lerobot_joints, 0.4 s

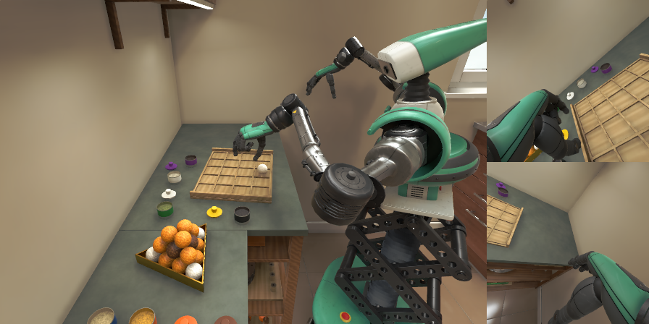R joints 121 70 -73 129 -93 95 -122, 421 -209 251, 0 0 -100, 100 0 0, 96, tips 15 -12 123, 21 106 124, 4 106 125, -13 107 122, -28 104 102. L joints 84 79 -59 133 50 -92 74, 485 311 154, 19 10 -98, -87 -43 -22, 33, tips 14 -14 124, 15 -80 125, 7 -43 74, -10 -40 66, -21 -39 60. Torso joints 205. Camera 70 963 544, 48 -74 -47, -84 -54 -1
{"right_j1.pos": 121.4, "right_j2.pos": 69.8, "right_j3.pos": -73.1, "right_j4.pos": 128.7, "right_j5.pos": -92.7, "right_j6.pos": 95.2, "right_j7.pos": -122.0, "right_grip.pos": 100, "right_thumb_x.pos": 14.9, "right_thumb_y.pos": -12.0, "right_thumb_z.pos": 123.1, "right_index_x.pos": 21.1, "right_index_y.pos": 105.6, "right_index_z.pos": 124.2, "right_middle_x.pos": 3.9, "right_middle_y.pos": 106.3, "right_middle_z.pos": 125.3, "right_ring_x.pos": -12.5, "right_ring_y.pos": 106.7, "right_ring_z.pos": 121.6, "right_little_x.pos": -28.1, "right_little_y.pos": 104.4, "right_little_z.pos": 102.2, "left_j1.pos": 84.3, "left_j2.pos": 78.7, "left_j3.pos": -59.3, "left_j4.pos": 133.5, "left_j5.pos": 49.5, "left_j6.pos": -92.3, "left_j7.pos": 74.1, "left_grip.pos": 34, "left_thumb_x.pos": 14.4, "left_thumb_y.pos": -13.9, "left_thumb_z.pos": 124.1, "left_index_x.pos": 14.9, "left_index_y.pos": -79.8, "left_index_z.pos": 125.3, "left_middle_x.pos": 6.5, "left_middle_y.pos": -43.2, "left_middle_z.pos": 74.4, "left_ring_x.pos": -9.6, "left_ring_y.pos": -40.0, "left_ring_z.pos": 66.1, "left_little_x.pos": -21.1, "left_little_y.pos": -39.2, "left_little_z.pos": 59.6, "t1.pos": 205.2}

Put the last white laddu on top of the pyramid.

{"right_j1.pos": 121.4, "right_j2.pos": 69.9, "right_j3.pos": -73.1, "right_j4.pos": 128.7, "right_j5.pos": -92.7, "right_j6.pos": 95.1, "right_j7.pos": -122.0, "right_grip.pos": 100, "right_thumb_x.pos": 14.9, "right_thumb_y.pos": -12.0, "right_thumb_z.pos": 123.1, "right_index_x.pos": 21.1, "right_index_y.pos": 105.6, "right_index_z.pos": 124.2, "right_middle_x.pos": 3.9, "right_middle_y.pos": 106.3, "right_middle_z.pos": 125.3, "right_ring_x.pos": -12.6, "right_ring_y.pos": 106.7, "right_ring_z.pos": 121.6, "right_little_x.pos": -28.2, "right_little_y.pos": 104.3, "right_little_z.pos": 102.2, "left_j1.pos": 84.9, "left_j2.pos": 60.4, "left_j3.pos": -63.3, "left_j4.pos": 131.7, "left_j5.pos": 45.3, "left_j6.pos": -101.9, "left_j7.pos": 80.7, "left_grip.pos": 34, "left_thumb_x.pos": 14.5, "left_thumb_y.pos": -13.8, "left_thumb_z.pos": 124.1, "left_index_x.pos": 14.9, "left_index_y.pos": -80.0, "left_index_z.pos": 125.3, "left_middle_x.pos": 6.6, "left_middle_y.pos": -43.2, "left_middle_z.pos": 74.5, "left_ring_x.pos": -9.6, "left_ring_y.pos": -40.0, "left_ring_z.pos": 65.5, "left_little_x.pos": -20.9, "left_little_y.pos": -39.2, "left_little_z.pos": 59.7, "t1.pos": 205.0}
